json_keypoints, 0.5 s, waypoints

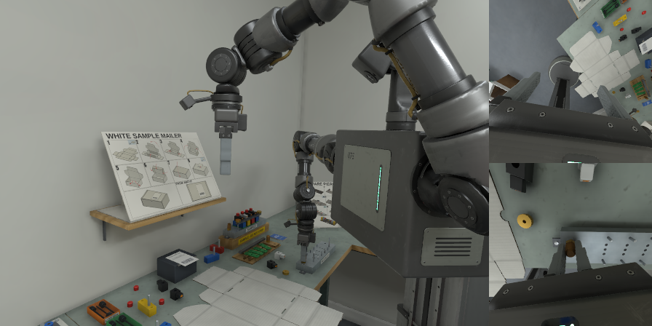R 97 -520 54, 0 0 -100, -43 -90 0, 18. L 457 9 522, 0 0 -100, 0 -100 0, 110. Camera 467 640 605, -8 -99 -12, -100 8 3
{"right": {"points": [97.5, -520.6, 173.8, 105.6, -502.8, 53.9, 89.0, -537.4, 53.7]}, "left": {"points": [457.2, 8.6, 642.1, 457.2, -56.2, 522.1, 457.1, 73.8, 522.2]}}

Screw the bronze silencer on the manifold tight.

{"right": {"points": [98.6, -520.0, 173.6, 113.9, -519.4, 53.5, 81.4, -519.7, 53.8]}, "left": {"points": [457.4, 9.0, 642.0, 457.8, -55.9, 522.0, 456.9, 74.1, 522.1]}}
